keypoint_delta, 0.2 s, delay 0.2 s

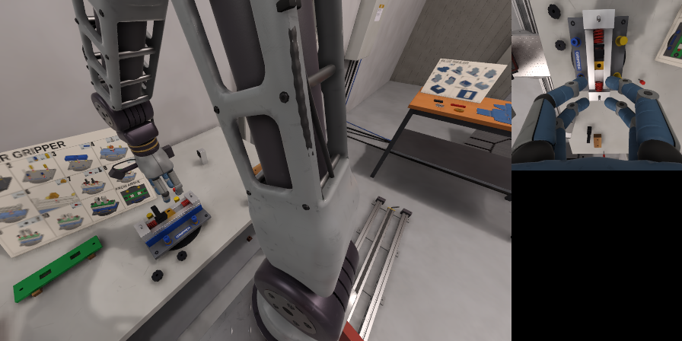R -258 390 349, 2 100 1, -73 0 68, 25, tips 18 -21 147, 18 21 146, -18 20 146, -18 -20 146. Base. Camera 564, 0 66 75, 100 0 0

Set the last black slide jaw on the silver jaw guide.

R577516564500499498502499499t500499500i500500500m500500500r500500500 B500500500
